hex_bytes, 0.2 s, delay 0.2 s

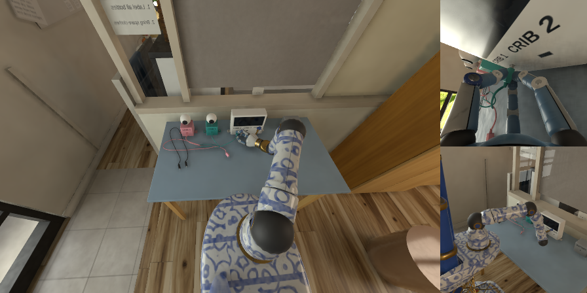R 123 752 666, -73 21 65, 18 98 -12, 4, tips 0 -19 145, 4 1 146, -6 1 146. Base. Camera 785, 0 80 60, 100 0 0

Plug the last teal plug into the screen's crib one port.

82A7FC829800800800C568008167EB7E27EF7CB81E7E77CD800800800
